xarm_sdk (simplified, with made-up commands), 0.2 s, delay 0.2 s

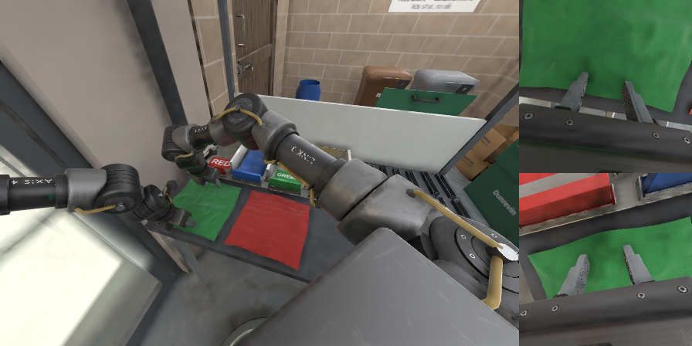R 667 -140 24, 23 -26 -94, -75 -66 0, 50. L 540 7 23, 23 -25 -94, -76 -65 -1, 50. Base. Head -32 43. Camera 121 -44 565, 62 -38 -68, -52 -85 0
right.set_servo_cartesian([667.0, -139.5, 23.7, -180.0, -20.2, -49.0])
right.set_gripper_position(389)
left.set_servo_cartesian([540.2, 7.3, 23.2, -179.6, -20.0, -49.3])
left.set_gripper_position(388)
base.move(0.0, 0.0, 0.0)
head.move(-31.6, 42.9)

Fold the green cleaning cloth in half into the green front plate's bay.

right.set_servo_cartesian([666.3, -139.0, 9.1, -180.0, -20.2, -49.0])
left.set_servo_cartesian([539.7, 7.6, 8.8, -180.3, -19.7, -49.1])
head.move(-31.5, 42.9)
